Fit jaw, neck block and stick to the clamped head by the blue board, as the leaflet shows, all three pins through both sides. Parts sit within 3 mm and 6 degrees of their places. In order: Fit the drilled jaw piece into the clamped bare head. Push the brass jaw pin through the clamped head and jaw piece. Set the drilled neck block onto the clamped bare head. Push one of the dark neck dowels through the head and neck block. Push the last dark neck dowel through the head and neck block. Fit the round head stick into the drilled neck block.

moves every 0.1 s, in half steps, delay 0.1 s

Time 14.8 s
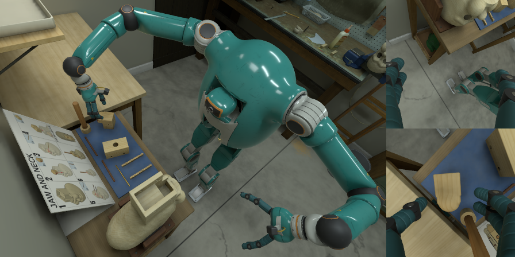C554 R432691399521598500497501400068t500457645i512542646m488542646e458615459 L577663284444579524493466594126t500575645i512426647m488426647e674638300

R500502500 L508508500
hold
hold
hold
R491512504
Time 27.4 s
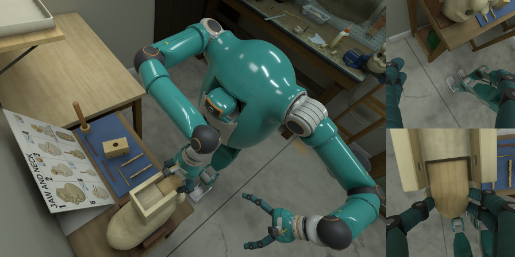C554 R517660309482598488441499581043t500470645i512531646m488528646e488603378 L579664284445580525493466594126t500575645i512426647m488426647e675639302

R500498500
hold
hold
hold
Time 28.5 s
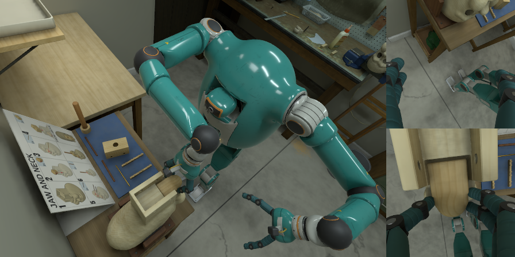C554 R517660309481598488441499581047t500469648i512534649m488531648e488603378 L579664284445580525493466594126t500575645i512426647m488426647e675639302

Rt500461496i500530497m500536497
Rt500481495i500518496
R500500500t500491497i500510497m500511497
hold
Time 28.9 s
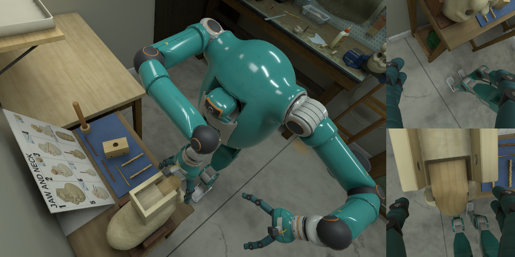C554 R517660309481598488441499581125t500428646i512570648m488570647e488603378 L579664284445580525493466594126t500575645i512426647m488426647e675639302

Rt500497499i500503499
R500498500t500505500i500496500m500496500
R502488502t500513500i500488500m500488500
R506476507500502500500t500512500
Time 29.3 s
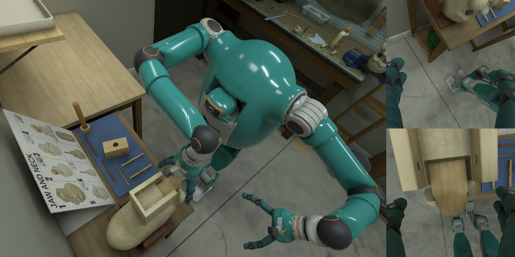C554 R517660309481598488441499581125t500428646i512570647m488571647e488603378 L579664284445580525493466594126t500575645i512426647m488426647e675639302

R504466519500512498500t500510499i500490499m500490499
R499460533497524495500t500507499i500490499m500490499
R489464543496530493500t500505500i500489500m500489500
R481474552498534492500t500505500i500488500m500488500
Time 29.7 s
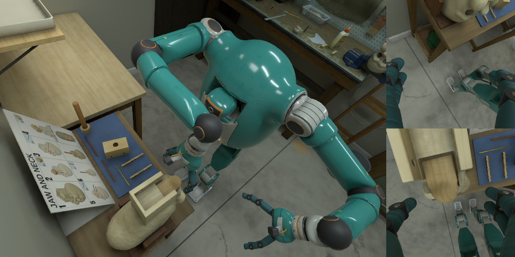C554 R517652314483598488451502587097t500442645i512556646m488556646e485599380 L579664284445580525493466594126t500575645i512426647m488426647e675639302

R470488556498536492500t500506500i500487496m500488497
R462502558498536492500t500508500i500488493m500488494
R455512562500536492500t500509500i500487485m500487487
R450518561500536492500t500509499i500488488m500488487
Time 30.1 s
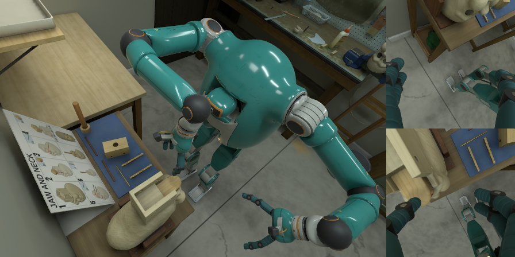C554 R511651327486599491477506597074t500449645i512539641m488540642e476598390 L579664284445580525493466594126t500575645i512426647m488426647e675639302

R449526555500536492500t500509495i500489492m500489491
R449530547501536494500t500509491i500491497m500490496
R448536534501536494500t500510487i500497499m500498498
R450542522501536494500t500511488i500497499m500496499
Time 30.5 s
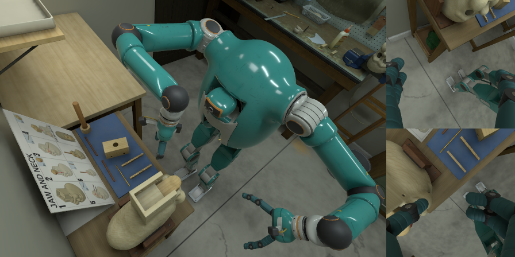C554 R500656339489599494504507600048t500461639i512526631m488527631e466602403 L579664284445580525493466594126t500575645i512426647m488426647e675639302

R449548510501536494500t500509493i500498500
R449554499501536494500t500507497
R449560491501536496500t500501502i500499500m500499500
R449562485501536496500t500498503i500496499m500496499
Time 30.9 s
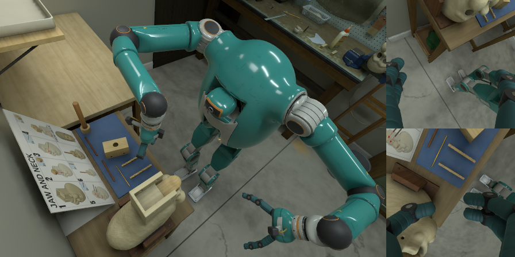C554 R488668340493600497532505595035t500472629i512524631m488524630e463609410 L579664284445580525493466594126t500575645i512426647m488426647e675639302

R448562481501536496500t500503500i500500499m500499500
R447564483501536496500i500501500
R449562483499536496500m500501501
R451562483499534496500
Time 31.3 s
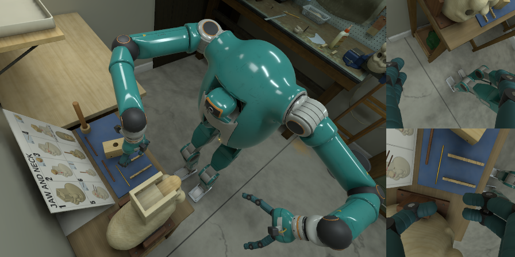C554 R477681337496600499557503582032t500474630i512524630m488523630e463617410 L579664284445580525493466594126t500575645i512426647m488426647e675639302

R451568483501534496500m500501500
R456572486501530496500
R469566491500522498500
R485556495500512500500
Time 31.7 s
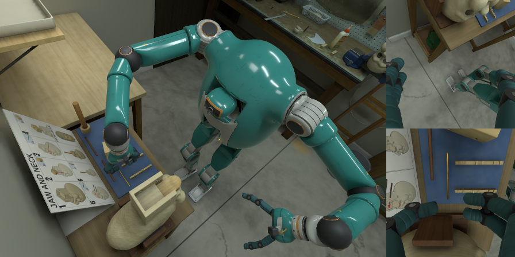C554 R467696334500600500575500566032t500475630i512524630m488524631e466625407 L579664284445580525493466594126t500575645i512426647m488426647e675639302

R495538497498504500500
R498524498
hold
R500502500500500500500
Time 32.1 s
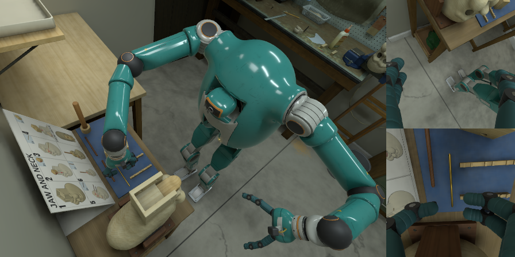C554 R465704333500600500577500564032t500475630i512524630m488524631e467630406 L579664284445580525493466594126t500575645i512426647m488426647e675639302

hold
hold
R498518511498500502500t500505500i500495500m500495500
R494536520495500505500
R493548516i500495500m500495500
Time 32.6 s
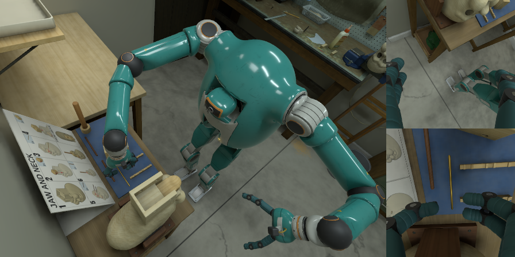C554 R465707335499600499577502564028t500477630i512522630m488522631e467631407 L579664284445580525493466594126t500575645i512426647m488426647e675639302

R495548505498500502500t500503500i500495500m500495500
R498548500i500495500m500496500
R498542500t500503500m500497500
R500530500t500500499i500500501m500499500
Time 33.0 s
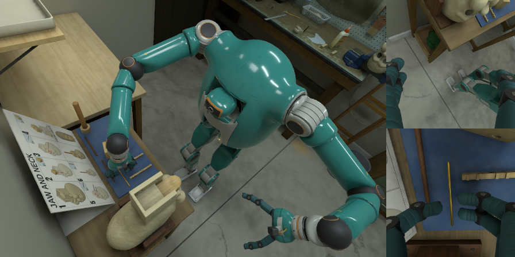C554 R464717336497600498577504564018t500481630i512516630m488516630e468636408 L579664284445580525493466594126t500575645i512426647m488426647e675639302

R500516498498500500500t500502498i500498499m500498499
Rt500502500i500499500m500499500
R500502502t500502499i500498499m500498499
Rt500504498i500496498m500496498
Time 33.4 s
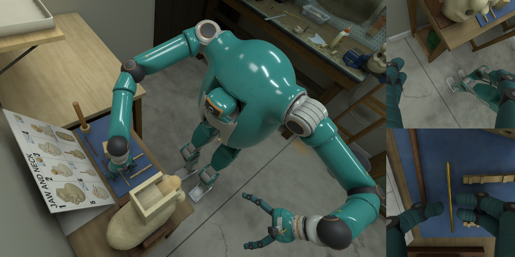C554 R464720336497600497577504564015t500483629i512515630m488515630e469639408 L579664284445580525493466594126t500575645i512426647m488426647e675639302

Rt500500501i500501500m500500501
Ri500501501
R498504500
R498508500m500501500
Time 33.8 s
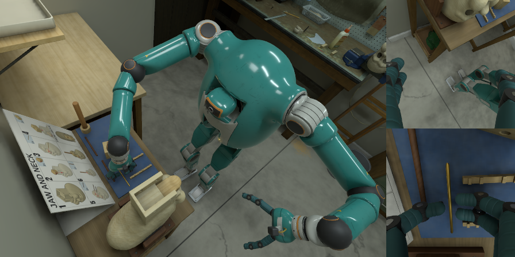C554 R464720336497600497577504564013t500484630i512514630m488514631e469639408 L579664284445580525493466594126t500575645i512426647m488426647e675639302

R498510500
R500510500
R500510500
R500510498
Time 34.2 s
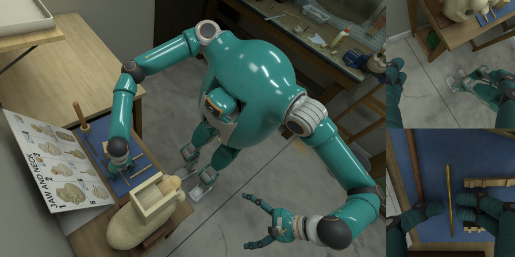C554 R463722336497600497577504564014t500484630i512515631m488515630e470640408 L579664284445580525493466594126t500575645i512426647m488426647e675639302

R500510498
R500500500
hold
hold
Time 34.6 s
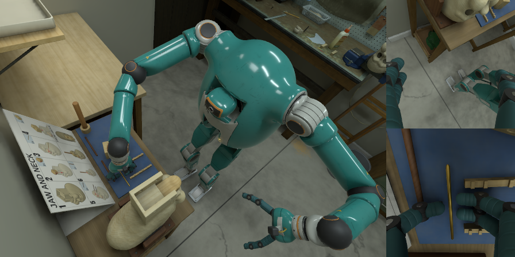C554 R463723336496600497577505564014t500484630i512515631m488515630e470640408 L579665284445580525493466594126t500575645i512426647m488426647e675639302

hold
hold
hold
Rt500502500i500498500m500499500
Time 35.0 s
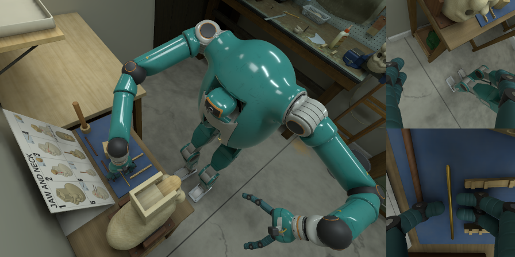C554 R463723336497600497577505564014t500484630i512515631m488515630e470640408 L579664284445580525493466594126t500575645i512426647m488426647e675639302

Rt500506500i500495500m500495500
hold
Rt500505500i500495500m500495500
Rt500504500i500495500m500495500
